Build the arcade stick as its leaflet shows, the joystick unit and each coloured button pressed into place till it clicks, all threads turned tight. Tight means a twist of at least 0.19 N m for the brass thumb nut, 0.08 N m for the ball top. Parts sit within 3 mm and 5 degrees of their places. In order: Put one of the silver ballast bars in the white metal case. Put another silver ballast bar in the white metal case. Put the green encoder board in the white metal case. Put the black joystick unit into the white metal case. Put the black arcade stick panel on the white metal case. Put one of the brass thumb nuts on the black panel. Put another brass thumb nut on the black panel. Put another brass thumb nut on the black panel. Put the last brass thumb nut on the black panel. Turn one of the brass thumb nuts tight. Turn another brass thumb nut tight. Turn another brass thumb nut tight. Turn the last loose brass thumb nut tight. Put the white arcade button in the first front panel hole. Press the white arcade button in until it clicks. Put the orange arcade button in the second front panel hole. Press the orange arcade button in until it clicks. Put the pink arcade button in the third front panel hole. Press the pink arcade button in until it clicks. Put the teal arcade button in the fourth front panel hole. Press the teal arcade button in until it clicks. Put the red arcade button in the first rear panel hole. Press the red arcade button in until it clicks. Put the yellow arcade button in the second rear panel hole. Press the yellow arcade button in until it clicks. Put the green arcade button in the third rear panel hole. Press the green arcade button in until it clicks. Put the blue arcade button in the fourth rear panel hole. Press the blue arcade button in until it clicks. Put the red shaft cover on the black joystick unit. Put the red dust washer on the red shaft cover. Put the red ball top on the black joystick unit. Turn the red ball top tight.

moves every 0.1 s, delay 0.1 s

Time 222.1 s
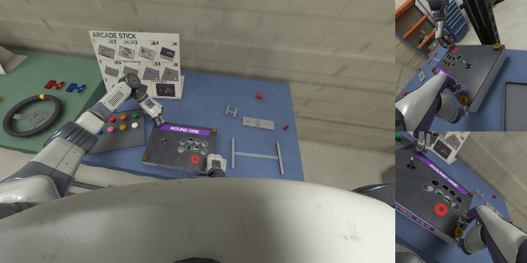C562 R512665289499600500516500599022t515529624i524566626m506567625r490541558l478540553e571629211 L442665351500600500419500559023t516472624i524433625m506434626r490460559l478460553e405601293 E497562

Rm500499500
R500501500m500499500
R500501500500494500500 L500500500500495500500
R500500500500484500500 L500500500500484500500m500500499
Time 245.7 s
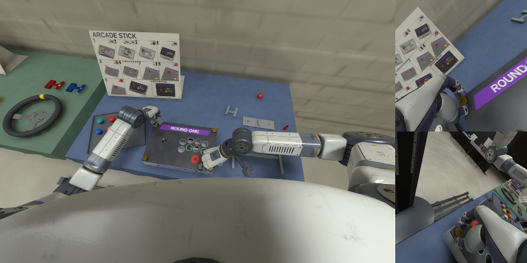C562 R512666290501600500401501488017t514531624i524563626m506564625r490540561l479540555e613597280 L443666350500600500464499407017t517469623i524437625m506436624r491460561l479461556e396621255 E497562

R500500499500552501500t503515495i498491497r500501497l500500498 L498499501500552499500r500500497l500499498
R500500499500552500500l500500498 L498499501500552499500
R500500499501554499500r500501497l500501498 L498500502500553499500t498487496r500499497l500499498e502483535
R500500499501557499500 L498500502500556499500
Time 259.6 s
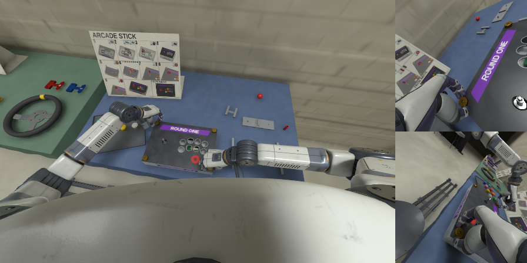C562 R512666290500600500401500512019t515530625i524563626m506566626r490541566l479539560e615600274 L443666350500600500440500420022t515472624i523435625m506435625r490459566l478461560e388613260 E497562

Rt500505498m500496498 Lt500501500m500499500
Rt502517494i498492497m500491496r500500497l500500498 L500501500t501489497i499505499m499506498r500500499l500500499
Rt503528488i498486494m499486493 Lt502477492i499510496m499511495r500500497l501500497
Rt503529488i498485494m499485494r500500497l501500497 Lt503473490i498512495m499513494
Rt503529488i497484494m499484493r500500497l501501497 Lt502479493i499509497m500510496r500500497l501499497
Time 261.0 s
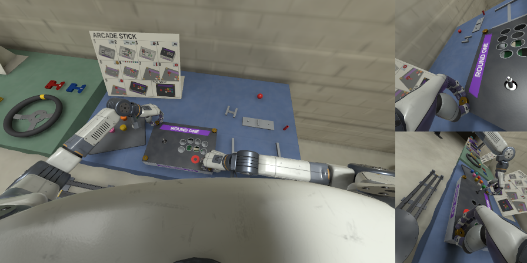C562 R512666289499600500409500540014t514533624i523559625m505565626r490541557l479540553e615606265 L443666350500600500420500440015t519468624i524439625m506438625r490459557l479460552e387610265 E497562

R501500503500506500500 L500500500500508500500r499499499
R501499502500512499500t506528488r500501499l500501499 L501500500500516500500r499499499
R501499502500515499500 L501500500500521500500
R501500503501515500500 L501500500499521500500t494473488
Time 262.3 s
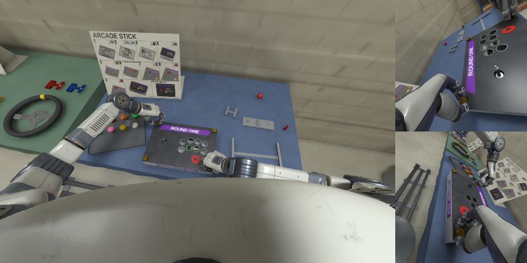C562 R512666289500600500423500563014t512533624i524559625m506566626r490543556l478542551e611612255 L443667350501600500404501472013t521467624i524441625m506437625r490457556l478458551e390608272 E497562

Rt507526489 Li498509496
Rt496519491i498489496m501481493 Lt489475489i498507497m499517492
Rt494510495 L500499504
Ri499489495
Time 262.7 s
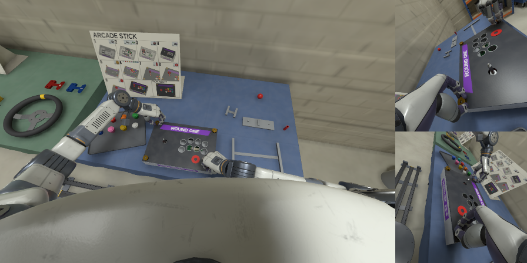C562 R511666289499600500428500570000t525551618i522556624m506564626r490543556l478542551e611614253 L443667349501600500402501480012t517466623i524443624m507435626r490457556l478458551e391608273 E497562

R501500500500500500500t494511495i499487495m499481492 L501500501500500500500
Ri498487495
Rt494512494 L501500501
Rt494513494m499482492 Li499503499m498518492
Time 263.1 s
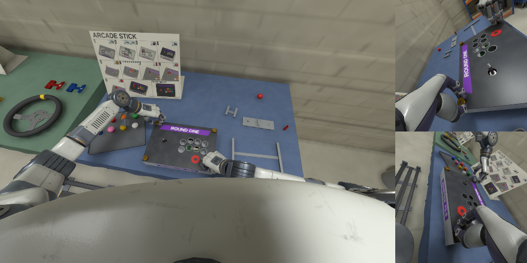C562 R510666289499600500428499570000t525550619i524557625m506563626r490543556l478542551e610614253 L443667348501600499402501480011t515467623i523445623m508435626r490457556l478458551e390608272 E497562

R502501500i498485494
Rm499481491
Rt495512494 Lt496480492i500501500m499515494
Rt494504497i498491496m499486494r500500501l501499501 Lt498492498m500506498
Rt491489502i499502499m499496497r500497503l501498505 Lt500501500i500499500m500499500
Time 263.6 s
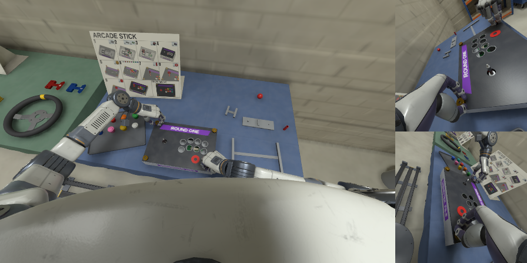C562 R510666289499600500428499570000t525550619i524558625m507563626r490542556l478542551e610614253 L443667348501600499402501480011t514467623i523446623m508435626r490457556l478458551e390608272 E497562

Rt490476505i500510501m499504499r500497507 Lt500503500i500497500m500497500
Rt490474505i500511501m500505499r500499508 Lt499504500i500495500m500495500
Rt489474505m500505499r500500506
Rt491481503l500500502 Lm500499500
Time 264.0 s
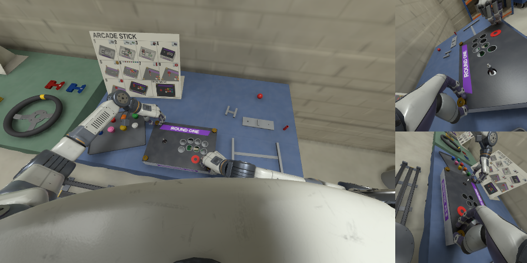C562 R511666289499600500428499570021t518531623i524567626m506567625r490540564l479540556e610614253 L443667349501600500402501480019t514471624i523443623m508431626r490457556l478458551e390608273 E497562

Rt497495501m500501500 Li500499500m500502500
R500500500500498500500t501502501i500499500m500499501r500500501 L500500500500498500500t499500499m500502500
R501500500501484499500t502506500l500500502 L500500502500482501500
R504501502501468499500m500499500 L499500504500463501500
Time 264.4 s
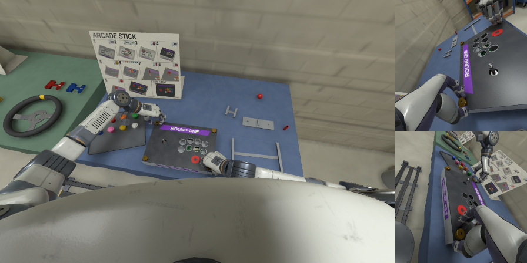C562 R511666289499600500426499568031t514522624i524568626m506568625r490540566l478540558e610614253 L443666349501600500403501477021t514472624i523440623m508432626r490457556l478458551e390608272 E497562

R505501503500459499500t501503500 L500500504500451501500
R503500502499459500500i500499499l501499501 L500500502501451500500i499502499e506521467
R501500501499472500500 L500500500501466499500
L499500499500484499500i499504499
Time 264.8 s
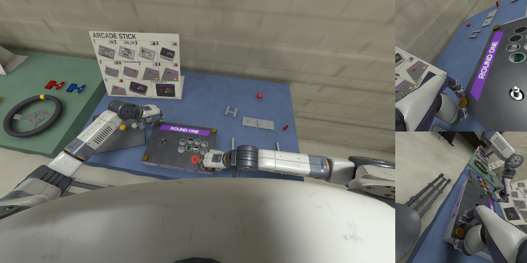C562 R512667290500600500402500521026t515526624i524567625m506568625r490540566l479539560e615603269 L443667350500600500435500424023t513473623i523439623m508432626r490457556l478458551e388612262 E497562

R500500500500497500500
hold
L499500501i499505498
hold
Li499505498
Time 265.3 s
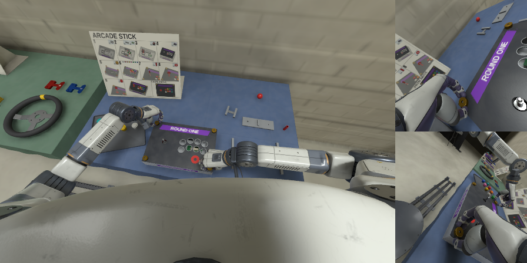C562 R512667290500600501401500516026t515526624i524567625m506568625r490540566l479539560e615601272 L443666350501600500441500419022t513473623i523439623m508432626r489457556l478458551e390615259 E497562

R499500499 Li499505498
Lt500498500i499506498
hold
Lt501498500
Li499506498
Lt501498500
Rt500505500i500492500m500490500 Lt502501501i501496502m499506500r501502510l501502509
Ri500490500 Lt502502501i501494502
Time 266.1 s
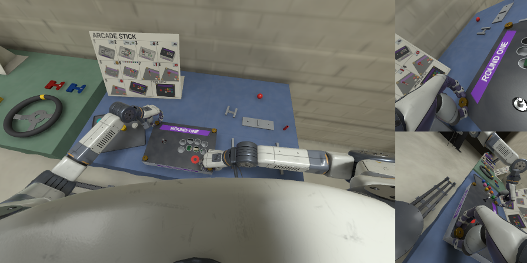C562 R512667290500600500401500516026t515526624i524567625m506567625r490540566l479539560e615601272 L443666350501600500441500420022t513473624i523440623m508432626r490458556l478459551e390615259 E497562

Rt500505500i500496500m500499500 Lm499507500
Rt500504499m500496498 L500500499500500500500t501499500i500499500m499502499
Rt502516495i498495498m499492496r500501498l500500498 L501500499t501489498i499505499m499506497r499500500l500500499
Rt502522492i498490496m499487495r500500497l500500497 Lt502478494i499511497m499510495r500500497l500500497
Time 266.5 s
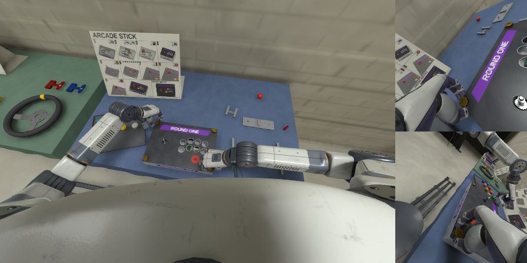C562 R512667290500600500401500516019t515529625i524562626m507564626r490540566l479539560e615601272 L443666350501600500441500419023t515474624i524435625m506437626r490459566l479461560e390615259 E497562

Rl501500497 Lt502474491i498513496m500514494
Ri498489496m500486494r500500497l501501497 Lt501481494i499508498m500511496r500500497l501500497
R500500500500506500500i498490497r500500497 L501500500500506500500i499509498r500500497
R500500500500521500500r500500497l500500498 L501500500500521501500m499512495l501499498
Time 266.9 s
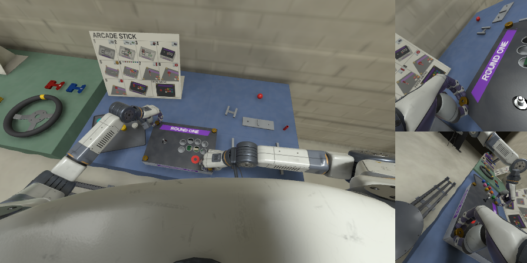C562 R512667289500600500401500517016t515531624i524561625m507563626r490540562l479540556e615602272 L443666350500600500440500420017t516470624i523438625m506438625r490460562l479461556e390614259 E497562

R500500499500529500500m499487495r500500497l500500498 L500500500500529500500t502478492i498510497m500513494r500500497l500500498
R501499500500520500500t502522493m499486495l500500498 L500500500500521500500t500475490i498511496m500513494l500500498
Rt504524491i498490496m498483493r500501497l500501498 Lt498478492i498509497m500512495r500499497l500500498
R502500502500501500500t506527490i498489496m498481492l500501498 Lt496480493m500511495l500499498
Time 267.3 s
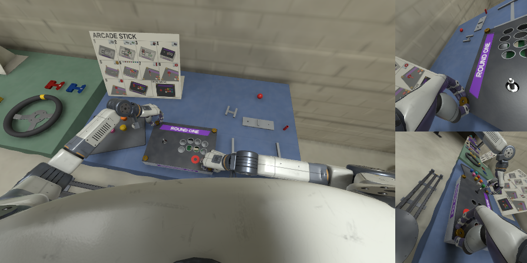C562 R512667289500600500410500543015t513532624i523559625m507565626r490540559l479540553e614607263 L443666350500600500420500440015t520469624i524439625m506439625r490460559l479460554e388611264 E497562

Rt506528489i498488496m498480491 Lt496477491i498510496m500512494r500499498l500499498
Rr500501498l500501499 Lt496474490i498512496m500514494r499499498
Rt507528489l500501499 Lt496473489i498513495m499514493l500499499
R501500502501505499500 L500500500500507500500r499499499
R501500501500511499500r499502499 L500500500500515500500t495473489r500499499
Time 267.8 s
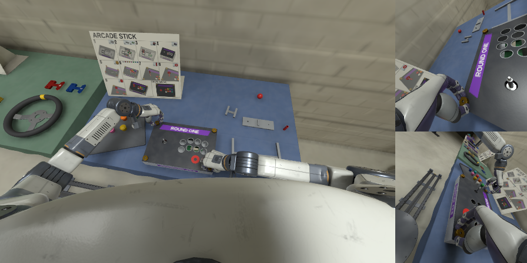C562 R512667289500600500410500544015t513532624i524559625m506565626r490541556l478542551e614607262 L443667350500600500419500441015t519469624i523439625m506439625r490458556l478459551e388611265 E497562

R501500501500514500500 L500500501500520500500
R501500501500515500500 L500500501500521500500
R501500502501511500500 L500500501500515500500
Lt492474489
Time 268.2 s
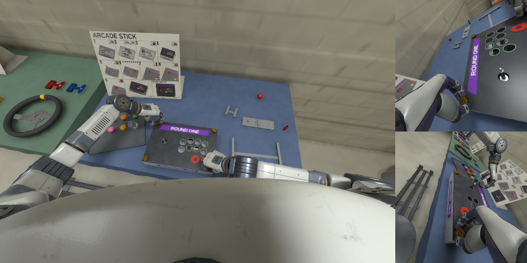C562 R511667289499600500420500560014t511532624i524558625m505565626r490543556l478542551e612611256 L443667351500600500407500464015t519469624i523438625m505440625r490457556l478458551e390609270 E497562

Rt510528488m500480490
hold
hold
R501500501500506499500 L500500500499507500500
R501500501500512499500 L500500500499513500500t493474489m501512494
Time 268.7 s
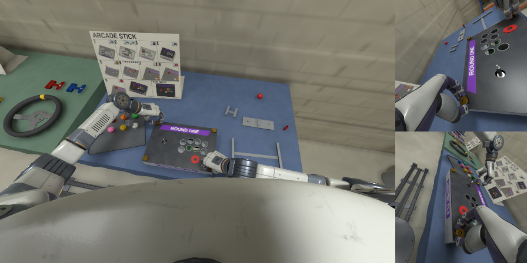C562 R511667289499600500421499562014t511532624i524558625m506565626r490543556l478542551e612612255 L443667351500600500406500466015t518469624i523437625m505440625r490457556l478458551e390609271 E497562

R501500501500515500500t511528488m499479490 L500500499500515500500
R501500501500514500500e492509488 L500500499500514500500
R502500501500510499500t505525489 L501500498500510500500
Rt497520492i498491496m498476489 L501500497499505501500t504479492i498517494m499511495
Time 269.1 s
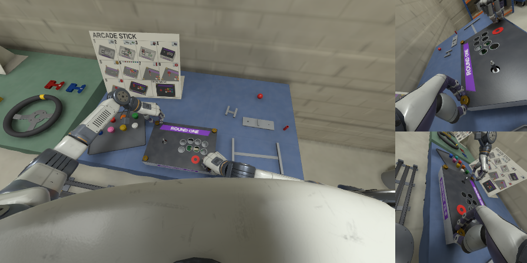C562 R511667288499600500433500574006t523539622i524555624m507565626r490543556l478542551e609615250 L443666351501600501402501482012t509466622i523436625m506441625r490457556l478458551e392608274 E497562

Rt494514494i498490496m498481492 L499500496t512484495i498516495m499512495
Rm497482492 Lt511492498
Lt511490497i498515495m499511495
R500500499500500500500i498488495m498481491 L501499498500500500500t511489496i498516494m499512494
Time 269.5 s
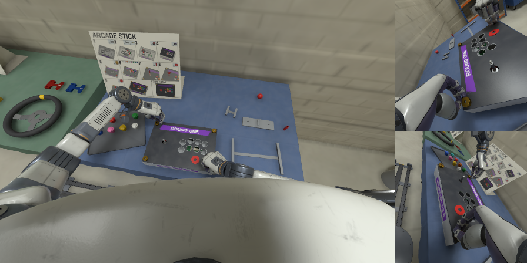C562 R510666289499600500436500577000t526547619i523556624m508563626r490543556l478542551e608616250 L443666351501600500401501487000t506450617i523440625m506445623r490457556l478458551e393608275 E497562

Li497517494
Rt494514494 L499500498t511488495m499513494
Rm497482492
R500500499500500500500 L500499499500500500500t510488495i498515494m498515493
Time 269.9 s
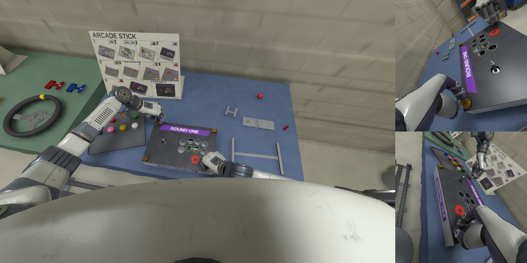C562 R510666289499600500436499577000t525547620i524556624m509561626r490543556l478542551e607616250 L444666351501600501401501487000t507450617i523443625m506445625r490457556l478458551e393608275 E497562

Ri497488495 Li498515494
R501500499t494515493i497487495m498482491 Lt509488495m500516491
Rt494514492i497488495 Li497512495m500516491
Lt509488493
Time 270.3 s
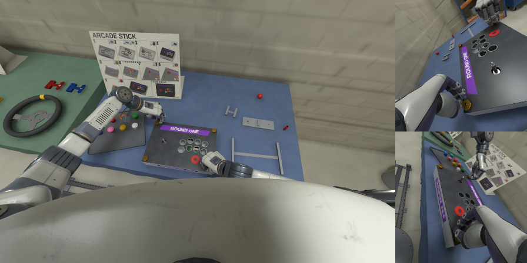C562 R509666289498600500436499577000t524548620i524556625m505559626r490543556l478542551e607617250 L445666351502600501401502487000t509449618i524447624m505444626r490457556l478458551e393608276 E497562

Rt495509494i497490496m500485492r500500501 Lt509491495i497510496m500514493r500500501
Rt493496500i499499499m501494496r500498503l501498502 Lt507505501i499500499m500503497r500500503l501501503
Rt492481504i501509501m502505499r500497506l500499504 Lt506520505i500490501m501491500r500502508
Rt492475505i501513502m502509500r500498509l500498505 Lt505525506i501486501m500487500r500501506l501502507
Rt490473506m501509500 Lt506529507i500487501m500488501r500501503
